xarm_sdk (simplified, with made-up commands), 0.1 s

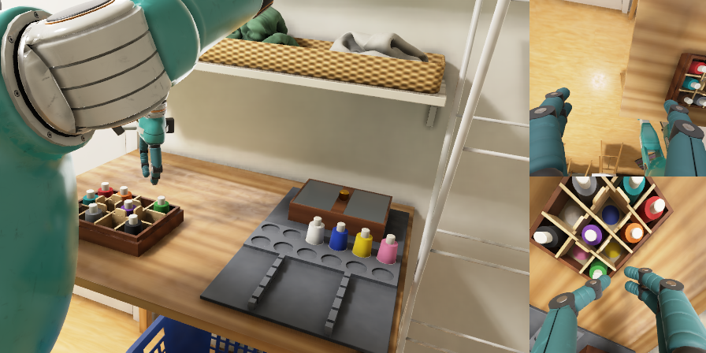R 491 -31 112, 10 7 -99, 75 65 12, 18, tips 0 -18 145, 12 17 146, -12 17 146. L 441 327 209, 0 0 -100, 0 -100 0, 126, tips 0 75 145, 12 -74 147, -12 -74 147. Base. Camera -318 -494 498, 90 22 -38, 27 -96 8
right.set_servo_cartesian([490.8, -30.7, 112.1, 173.1, 0.9, 130.4])
right.set_gripper_position(124)
right.move_thumb(0.0, -18.5, 144.8)
right.move_index(11.5, 16.8, 146.1)
right.move_middle(-11.5, 17.2, 146.3)
left.set_servo_cartesian([441.4, 327.1, 208.8, -179.8, -0.1, 0.1])
left.set_gripper_position(850)
left.move_thumb(0.0, 75.1, 145.4)
left.move_index(11.5, -74.1, 146.5)
left.move_middle(-11.5, -74.1, 146.5)
base.move(0.0, 0.0, 0.0)

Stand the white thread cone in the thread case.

right.set_servo_cartesian([495.3, -85.9, 111.5, 174.2, 0.7, 130.4])
right.set_gripper_position(126)
right.move_thumb(0.0, -18.3, 144.8)
right.move_index(11.5, 16.9, 146.1)
right.move_middle(-11.5, 17.1, 146.2)
left.set_servo_cartesian([441.5, 327.0, 209.6, -179.8, -0.1, 0.1])
base.move(0.0, 0.1, 0.0)
